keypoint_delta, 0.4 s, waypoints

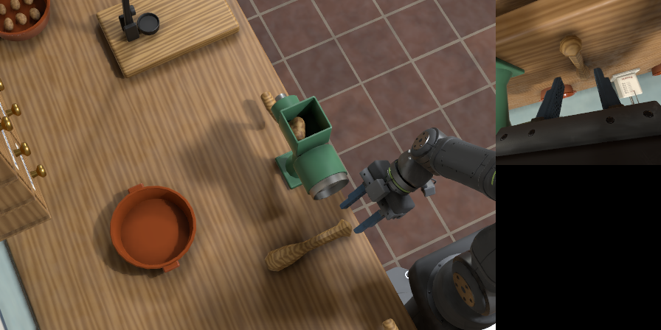R 202 1532 468, -61 71 -34, 44 -6 -90, 48. Camera 1618, -1 94 35, 100 1 0

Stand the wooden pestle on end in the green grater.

R461564479500500499499499499
